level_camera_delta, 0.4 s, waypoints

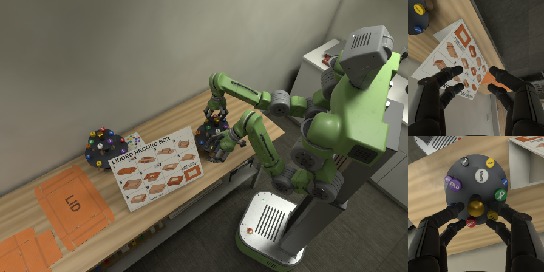R 105 1100 979, 0 100 0, -94 1 -33, 40, tips 19 -28 147, 18 28 147, -18 27 146, -18 -28 146. L 73 1014 690, -56 83 -5, 9 0 -100, 46, tips 19 31 147, 18 -31 146, -18 -31 147, -18 31 146. Base. Camera 1324, 3 79 61, 100 -4 0

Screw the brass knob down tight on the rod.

R490500488500396500500i500501500m500499500r500500500 L500500500500500500499t500499500i500500500m500500500r500500500 B500500500
